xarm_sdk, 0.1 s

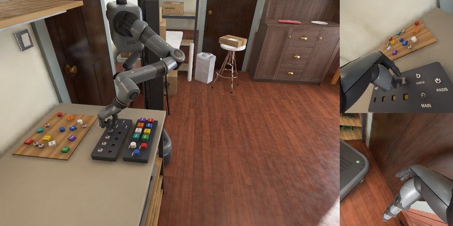R 28 -368 568, -25 1 -97, 97 0 -25, 96, tips 17 -13 122, 29 106 123, 6 107 125, -18 107 121. L 265 548 866, 5 0 -100, -99 15 -5, 0, tips 17 -34 124, 24 -57 125, 6 -44 75, -13 -40 67. Base. Camera 271 1337 1468, -30 -76 -58, -93 36 1
right.set_servo_cartesian([28.1, -367.9, 568.4, -165.7, -0.4, 90.0])
right.set_gripper_position(850)
right.move_thumb(16.8, -12.7, 121.9)
right.move_index(29.1, 106.0, 123.5)
right.move_middle(5.6, 107.0, 124.6)
right.move_ring(-18.0, 106.8, 121.1)
left.set_servo_cartesian([265.0, 548.2, 866.5, -177.4, 0.5, -98.5])
left.set_gripper_position(0)
left.move_thumb(16.7, -33.6, 123.6)
left.move_index(24.3, -56.6, 124.6)
left.move_middle(5.6, -43.7, 74.8)
left.move_ring(-13.1, -40.2, 66.6)
base.move(0.0, 0.0, 0.0)

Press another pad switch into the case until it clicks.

left.set_servo_cartesian([265.0, 548.2, 866.5, -177.4, 0.6, -98.5])
left.move_thumb(17.8, -37.2, 122.6)
left.move_index(24.3, -52.3, 123.7)
left.move_middle(5.6, -43.7, 72.8)
left.move_ring(-13.1, -40.2, 64.6)
base.move(0.1, 0.0, 0.0)
